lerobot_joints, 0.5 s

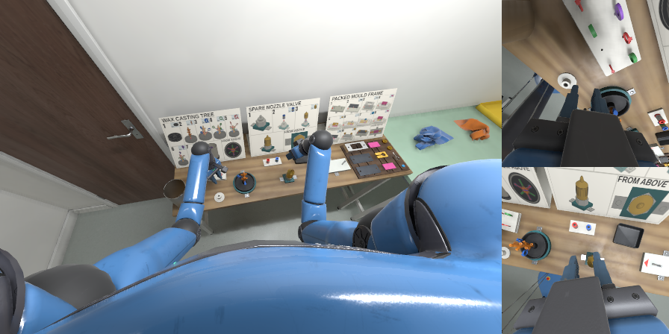R joints 16 6 119 15 -104 -30, 511 -282 218, 39 15 -91, 35 -94 0, 30. L joints -12 17 84 8 -106 56, 508 95 99, -11 -11 -99, 68 -74 0, 27. Torso joints 815. Base. Camera 98 -12 875, 50 -9 -86, -17 -99 0
{"right_j1.pos": 16.2, "right_j2.pos": 5.9, "right_j3.pos": 118.5, "right_j4.pos": 14.9, "right_j5.pos": -103.7, "right_j6.pos": -30.2, "right_grip.pos": 32, "left_j1.pos": -12.1, "left_j2.pos": 17.3, "left_j3.pos": 84.1, "left_j4.pos": 7.6, "left_j5.pos": -106.2, "left_j6.pos": 56.5, "left_grip.pos": 29, "t1.pos": 815.3, "forward.pos": 0.0, "left.pos": 0.0, "turn_left.pos": 0.0}

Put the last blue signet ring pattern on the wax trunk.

{"right_j1.pos": 16.2, "right_j2.pos": 5.9, "right_j3.pos": 118.6, "right_j4.pos": 14.9, "right_j5.pos": -103.7, "right_j6.pos": -30.2, "right_grip.pos": 32, "left_j1.pos": 11.3, "left_j2.pos": 27.1, "left_j3.pos": 63.4, "left_j4.pos": 25.3, "left_j5.pos": -99.7, "left_j6.pos": 70.6, "left_grip.pos": 29, "t1.pos": 815.3, "forward.pos": -0.1, "left.pos": -0.1, "turn_left.pos": 0.0}
